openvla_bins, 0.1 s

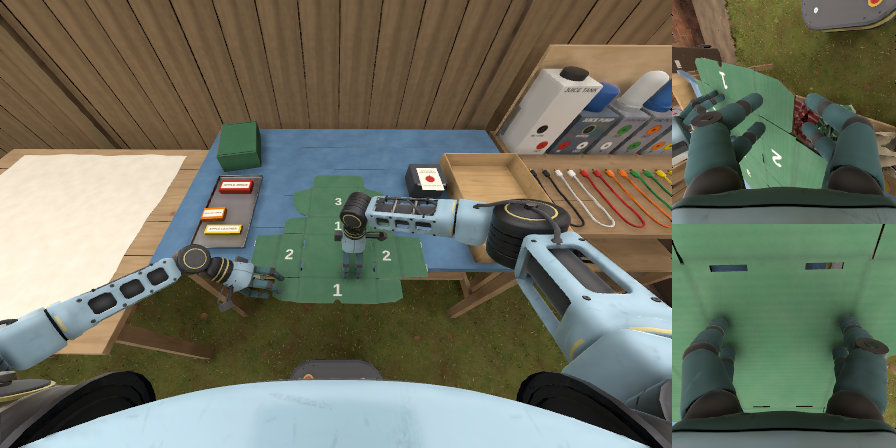R 49 97 706, 0 58 81, -3 81 -58, 112, tips 18 -67 130, 19 66 131, -19 66 131, -19 -67 131. L -183 180 642, 67 44 60, -74 38 56, 43, tips 19 30 131, 19 -30 131, -19 -30 131, -19 29 131. Base. Head 0 54. Camera 1445, 0 -58 -81

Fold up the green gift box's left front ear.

128 128 128 128 128 128 255 128 128 128 128 128 128 128 128 128 128 129 128 135 127 126 128 128 128 99 128 128 128 128 128 128 128 128 128 128 128 128 128 128 128 128 128
